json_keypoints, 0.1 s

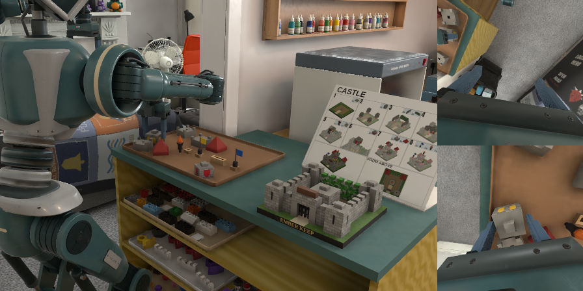R 467 -62 841, 0 0 -100, 2 -100 0, 62. L 478 233 1102, 0 0 -100, 0 100 0, 110. Base. Camera -820 -830 1322, 88 35 -33, 38 -93 2
{"right": {"points": [466.9, -62.0, 961.2, 465.9, -21.0, 841.2, 467.9, -103.1, 841.3]}, "left": {"points": [477.9, 233.0, 1222.2, 477.8, 298.0, 1102.1, 477.9, 168.0, 1102.2]}, "base": [0.0, 0.0, 0.000]}

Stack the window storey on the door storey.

{"right": {"points": [467.0, -62.0, 954.6, 466.1, -21.0, 834.6, 468.0, -103.1, 834.6]}, "left": {"points": [477.8, 233.0, 1222.3, 477.7, 297.9, 1102.2, 477.8, 167.9, 1102.3]}, "base": [-0.2, -0.1, 0.000]}
